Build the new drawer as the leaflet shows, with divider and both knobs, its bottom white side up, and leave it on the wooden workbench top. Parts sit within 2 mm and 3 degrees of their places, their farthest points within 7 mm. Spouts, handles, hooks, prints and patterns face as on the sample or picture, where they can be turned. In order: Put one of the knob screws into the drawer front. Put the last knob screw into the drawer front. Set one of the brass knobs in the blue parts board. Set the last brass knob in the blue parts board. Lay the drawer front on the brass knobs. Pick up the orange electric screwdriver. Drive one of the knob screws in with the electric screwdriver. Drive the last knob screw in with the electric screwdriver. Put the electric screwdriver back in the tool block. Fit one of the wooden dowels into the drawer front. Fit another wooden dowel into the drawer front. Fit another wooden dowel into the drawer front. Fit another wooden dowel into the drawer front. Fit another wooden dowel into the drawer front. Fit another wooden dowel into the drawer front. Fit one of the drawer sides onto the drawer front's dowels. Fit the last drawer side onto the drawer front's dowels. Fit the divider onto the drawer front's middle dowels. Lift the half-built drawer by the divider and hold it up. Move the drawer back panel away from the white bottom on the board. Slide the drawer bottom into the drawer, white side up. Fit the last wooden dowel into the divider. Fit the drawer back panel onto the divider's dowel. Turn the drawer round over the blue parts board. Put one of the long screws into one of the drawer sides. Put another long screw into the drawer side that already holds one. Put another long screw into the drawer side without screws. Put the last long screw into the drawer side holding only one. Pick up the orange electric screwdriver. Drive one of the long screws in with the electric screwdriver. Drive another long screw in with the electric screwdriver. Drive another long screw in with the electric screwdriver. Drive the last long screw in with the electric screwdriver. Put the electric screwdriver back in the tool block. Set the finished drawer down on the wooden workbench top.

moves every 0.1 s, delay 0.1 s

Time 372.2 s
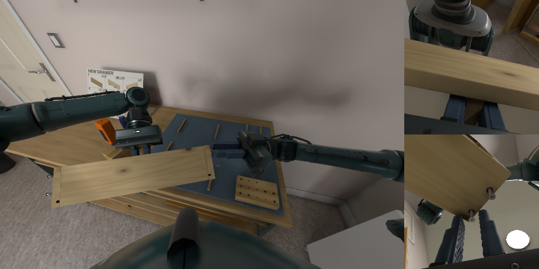C542 R508568313402485486516488402020e621553280 L461580299514556418401500483014e397539294 E495542

R520499503
R533499506
R540499507501499499540 L500496500
R531499505505496494540 L500490500
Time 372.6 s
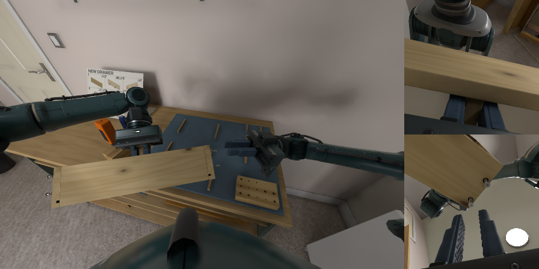C542 R519568315402485486516488402020e624551276 L461580299514556418401500483014e397539294 E495542

R515499501509494489540e502493497 L500484501e500490500
R504500499511492487540e499489505 L500481501e500488500
R501500499511492487534 L500481500e499490499
R501499498511492487500 L500487500e499494499
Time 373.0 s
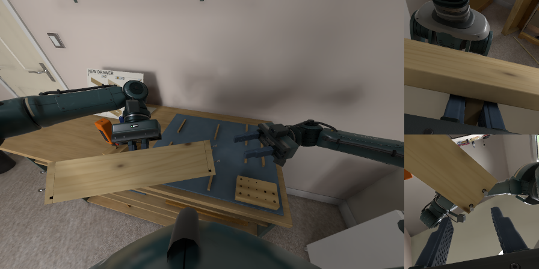C542 R525568315403503476524497403055e626547273 L461575299514556418401500483014e397537294 E495542

R501501498511492487500 Le500498500
R502501499511492487500
R502500500511492487500
R502500499512492486500
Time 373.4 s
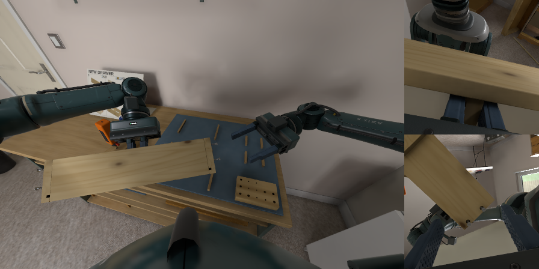C542 R526568315409526467536506407075e625543277 L461573299514556418401500483014e396536294 E495542

R502499499512492486500
R503499500511492487500
R503500500511492487500
R503500500511493487500
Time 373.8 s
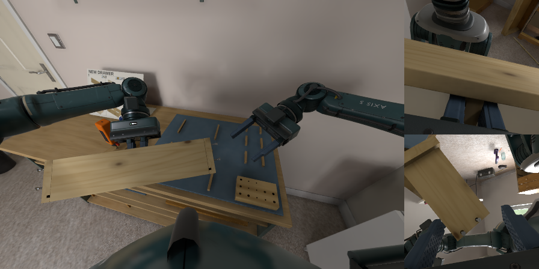C542 R527568315422550463549513414075e622538281 L461573299514556418401500483014e396536294 E495542

R503500500511493487500
R504499501511492487500
R504499501511492487500
R504499501511492487500
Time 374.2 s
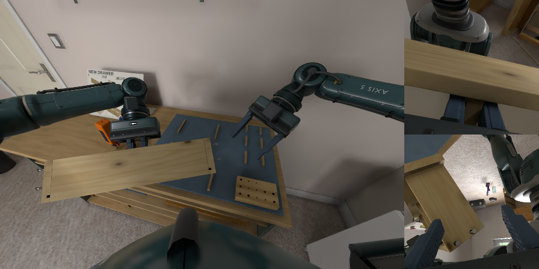C542 R528568316438570465561515422075e619534285 L461573299514556418401500483014e396536294 E495542

R504499501511492487500
R503498502511492487500
R504498502511492486500
R504498502511492486500e488481508
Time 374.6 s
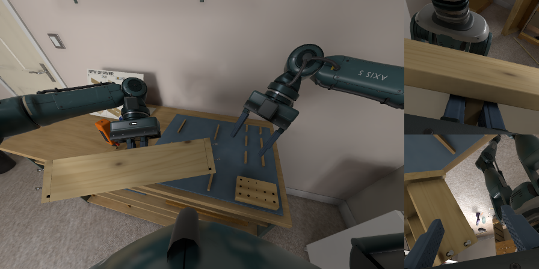C542 R530567317457586471573513433075e615528290 L461573299514556418401500483014e396536294 E495542

R504498502511492487500e488482507 Le501497500
R504497503511492487500
R505497503511492487500
R505498503511493487500
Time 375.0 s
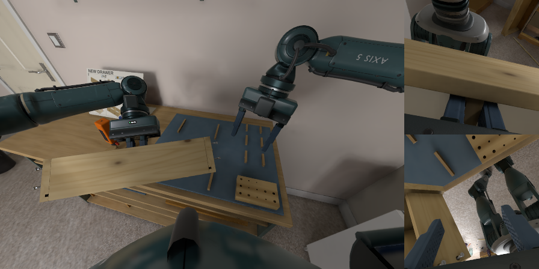C542 R531565318479596482582508444075e610520293 L461572299514556418401500483014e396535294 E495542

R504497502510494488500
R503497502508495491500
R502498501505496494500
R501500500502498497500
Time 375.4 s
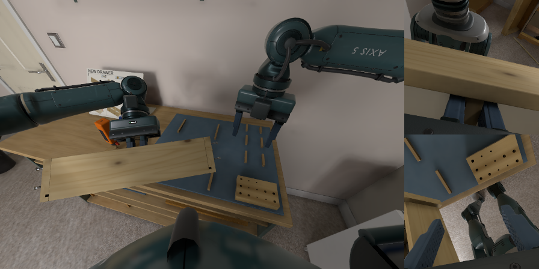C542 R533564319496600494588501452075e606515295 L461572299514556418401500483014e397535294 E495542

R501500500
hold
hold
hold
B500504500
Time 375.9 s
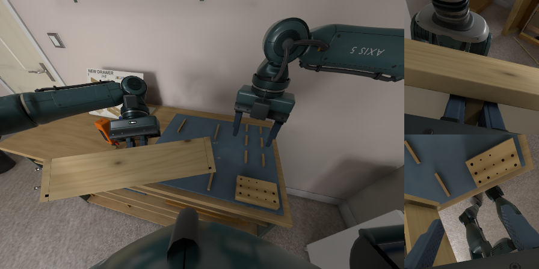C542 R533564320497600495588500453075e605514296 L461572299514556418401500483014e396535294 E495542

B500511500
B501518500
B501525500
B501530500
